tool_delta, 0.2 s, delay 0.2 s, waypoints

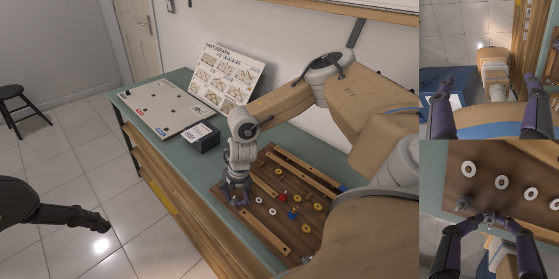R 81 604 369, 0 100 0, 86 0 -51, 19, tips 0 -18 146, 0 18 147. L -208 284 85, 0 100 0, 76 0 64, 126, tips 0 75 146, 0 -74 147. Base. Head -40 42. Camera 636, 0 67 74, 100 0 0

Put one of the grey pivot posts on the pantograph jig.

R500500500500500500484t500510495i500486494 L500500500500500500500 B499500500 E504501
